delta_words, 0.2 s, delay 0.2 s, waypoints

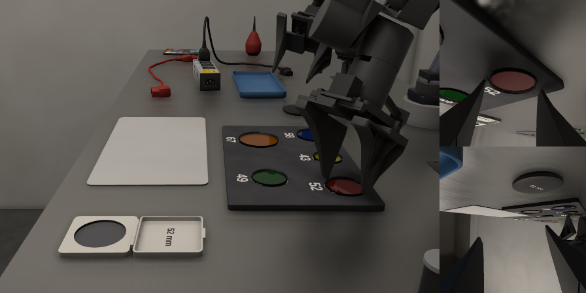R 158 212 963, -47 51 -72, 87 17 -45, 75. L 176 262 551, -39 86 -32, 59 -3 -81, 63. Camera 287, 1 37 93, 100 -2 0

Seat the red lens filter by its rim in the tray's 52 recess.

R right 0 tipaway 0 L away 1 tipaway 0
